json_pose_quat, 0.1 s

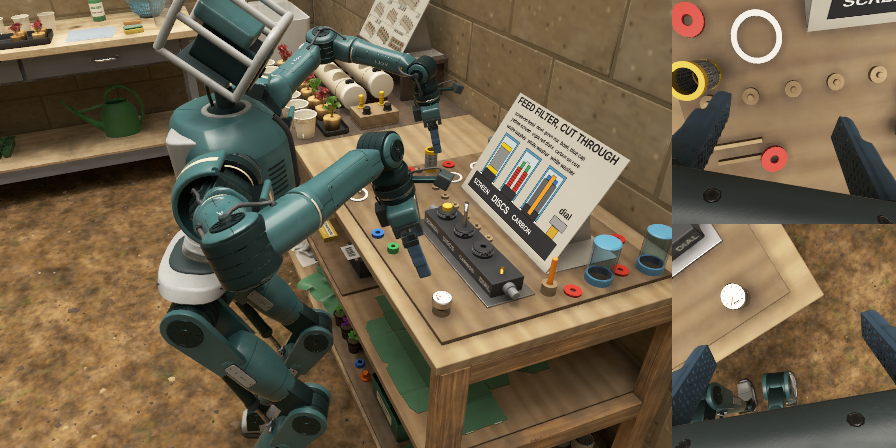R 405 -266 239, 34 0 -94, 1 -100 0, 110. L 510 354 152, 22 0 -98, -2 -100 0, 77. Base. Camera 306 -1074 834, -5 83 -55, 100 3 -4
{"right": {"position": [0.405, -0.266, 0.239], "rotation": [0.001, 0.985, 0.004, 0.174], "gripper": 0.110}, "left": {"position": [0.510, 0.354, 0.152], "rotation": [0.001, -0.994, 0.013, -0.109], "gripper": 0.077}, "base": [0.000, 0.000, 0.000]}

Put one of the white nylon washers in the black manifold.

{"right": {"position": [0.405, -0.267, 0.238]}, "left": {"position": [0.546, 0.382, 0.115], "rotation": [0.001, -0.996, 0.015, -0.092]}}
